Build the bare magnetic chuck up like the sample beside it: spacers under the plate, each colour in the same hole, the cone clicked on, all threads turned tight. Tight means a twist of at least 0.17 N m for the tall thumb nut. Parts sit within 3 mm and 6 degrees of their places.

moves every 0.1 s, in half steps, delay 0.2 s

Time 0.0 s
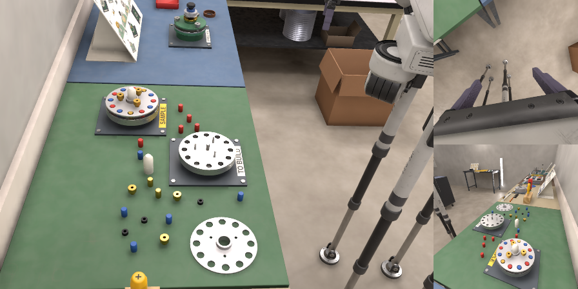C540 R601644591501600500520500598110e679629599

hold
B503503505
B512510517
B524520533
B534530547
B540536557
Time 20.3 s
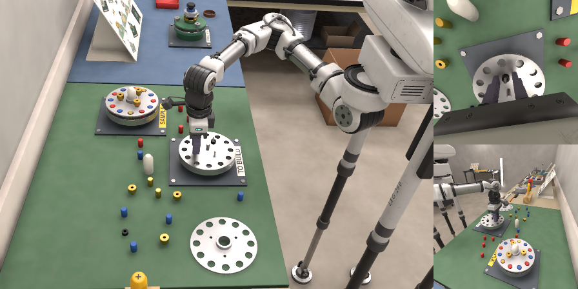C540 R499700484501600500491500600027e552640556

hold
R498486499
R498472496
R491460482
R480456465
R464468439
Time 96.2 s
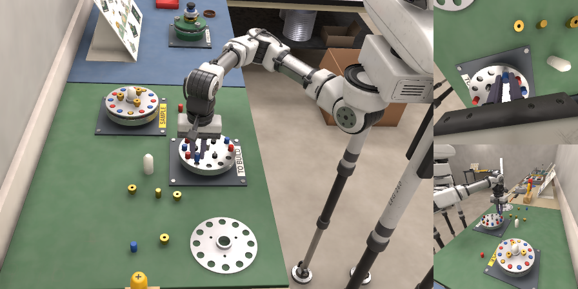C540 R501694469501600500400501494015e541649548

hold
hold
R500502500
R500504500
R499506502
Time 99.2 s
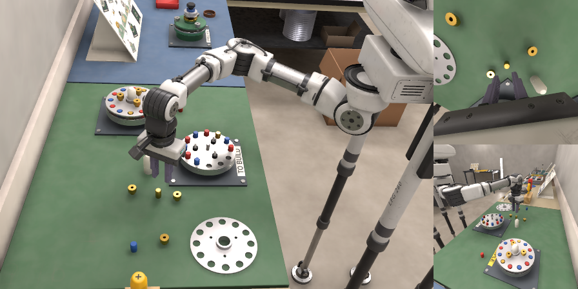C540 R478697449501600500409501542027e525646525

R498514499
hold
R500502500
hold
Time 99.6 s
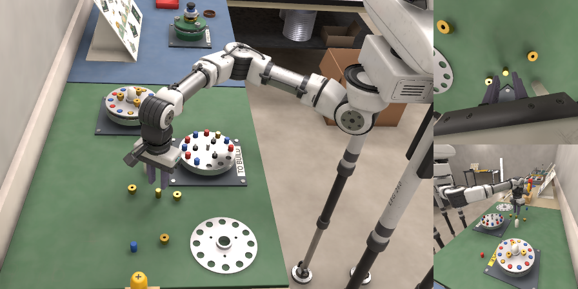C540 R476701447502600500410501544027e524649523

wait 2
R500508500
R500518500
R500530500
R500536500
R500532500
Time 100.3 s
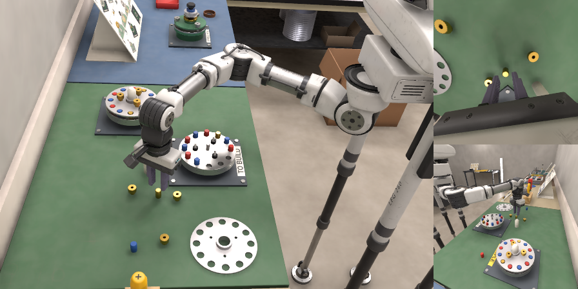C540 R476703447501600500410501544027e524650523

R500522500
hold
hold
R500500500501500503473
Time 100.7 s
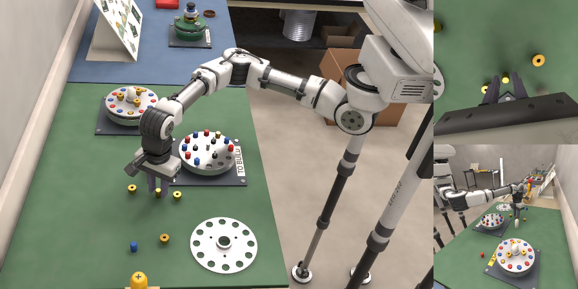C540 R476709447502600500410501544027e523654523

hold
R500500500500500500500
hold
hold
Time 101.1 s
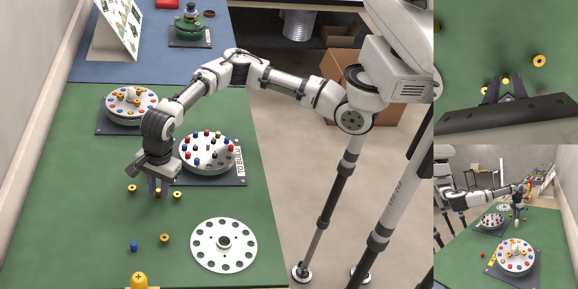C540 R476709447500600500410500544027e524654524

hold
hold
hold
hold
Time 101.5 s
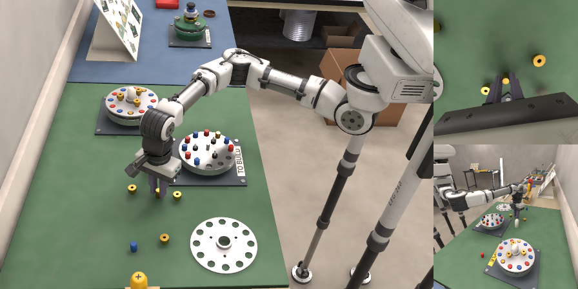C540 R476709447501600500410501544015e524654524

hold
R502486501
R505470503500502500500e504480505
R517450511500506500500e508470513
R534438521500512500500e519464530
R557440537500522500500e531466550
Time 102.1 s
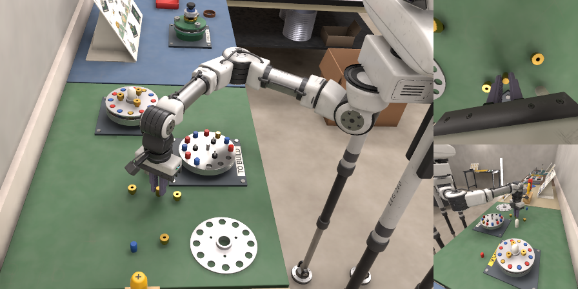C540 R477706448501600500411501545015e524652524

R579448547500530500500e543470565
R591456555499534497500e551470571
R593462556499536497500
R585472553499532497500
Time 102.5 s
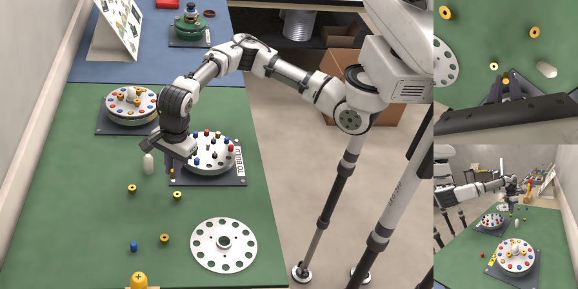C540 R488695454500600500418500557015e530645534

R573488545501528498500
R552510531501520498500
R529528518501512498500
R512534508
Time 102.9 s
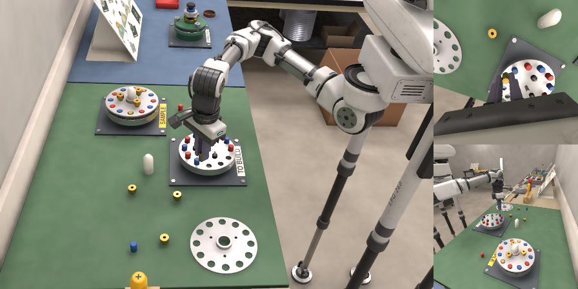C540 R505689465500600500433500574015e541641547

R505528503e502510504
R502516501e502504504
R500508500e500500500
hold
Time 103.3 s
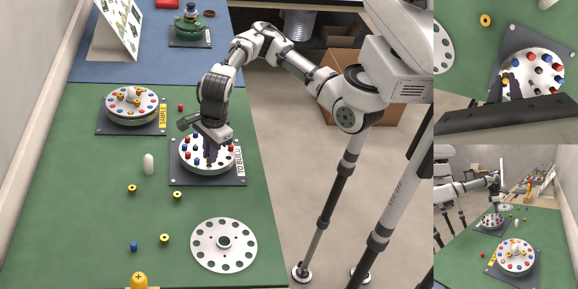C540 R509695468501600501437500578015e543644550

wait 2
R500500500
R500502500
R500506500
R500510500
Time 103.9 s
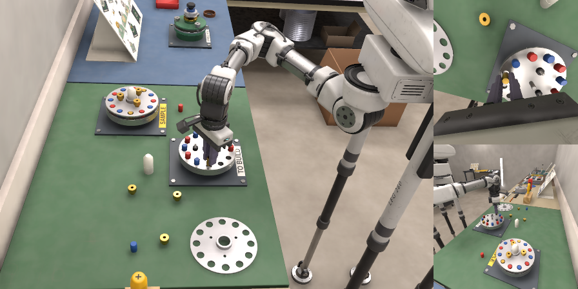C540 R509696468501600501437500578015e543644550

R500512500
R500512500
R500510500
R500508500
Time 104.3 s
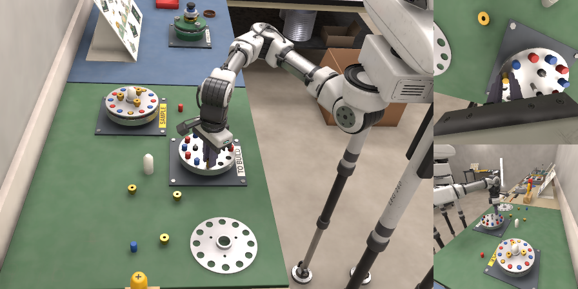C540 R509698468501600501437500578015e543645550

R500506500500500500512
hold
hold
hold
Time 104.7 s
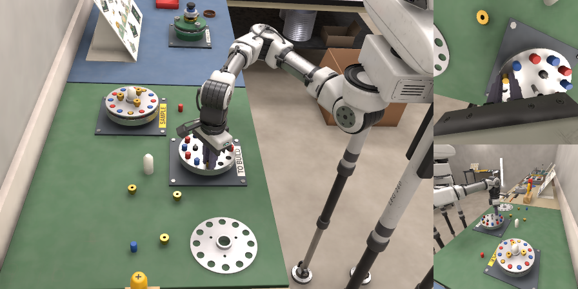C540 R509699468501600501437500578015e543646550

hold
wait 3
R500488500
R501474503500502500500
R497458512500504500500
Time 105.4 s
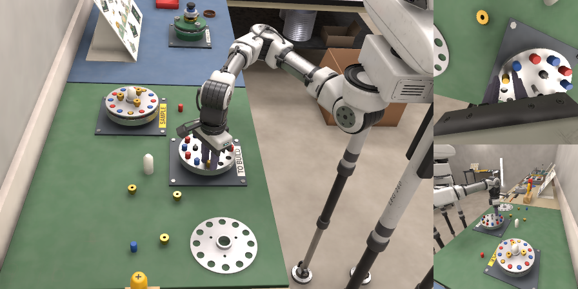C540 R509699468501600501437500578027e543646550

R492450526500506500500e520474514
R483458554500512500500e534480525
R476474578500518500500e546492536
R470492593498520499500e554504544
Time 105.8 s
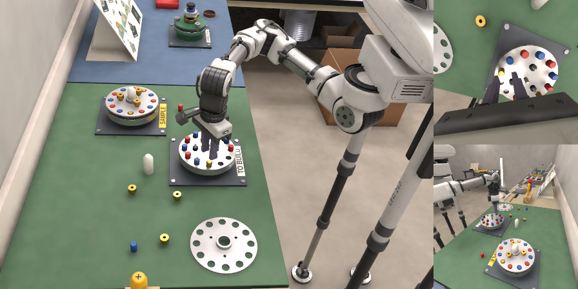C540 R508690471501600501440500580027e545643551

R467504601500522500500
R466508603500522500500
R466508603500524500500
R466508603502524501500e544508528
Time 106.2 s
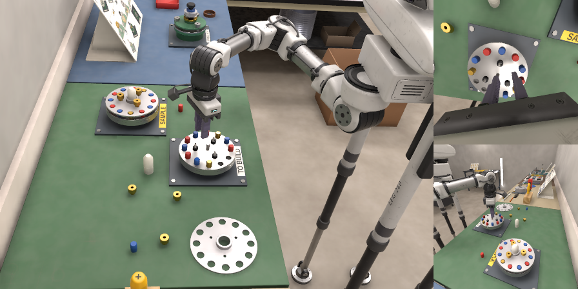C540 R502689491501600500453500588027e556643560

R468508604502524501500e539502521
R468506604502522501500e532504517
R467508601500522500500e527506514
R466508603500522500500e524504511
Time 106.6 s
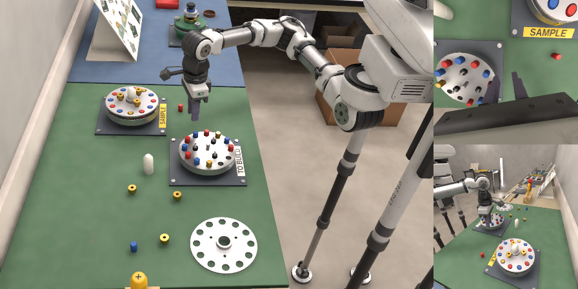C540 R495691512501600500469501595027e565645566

R467508601502524501500e514506507
R470512593502522501500e513504506
R475520582502518501500
R482528558502512501500
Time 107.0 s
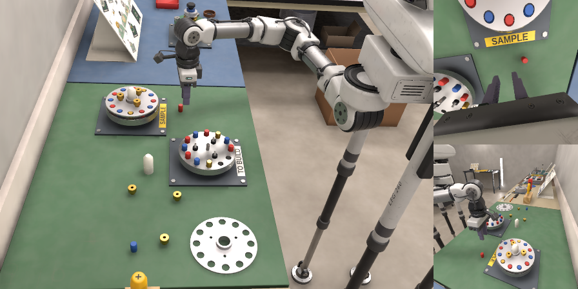C540 R488692533501600499485501599027e569646568

R490534532500508500500
R495530514
R498522503
R500512500
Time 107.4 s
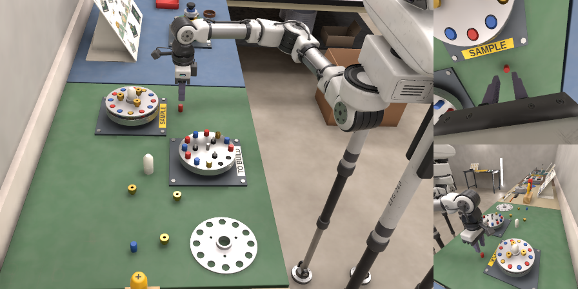C540 R485698544501600499493501600027e570649569

R500508500
hold
hold
hold
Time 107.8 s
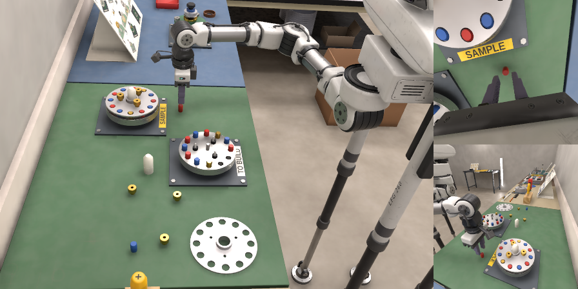C540 R485701544501600499493501600027e570651569

R498508499
R498518499
R500530500
R502536501
R500530500e502508501
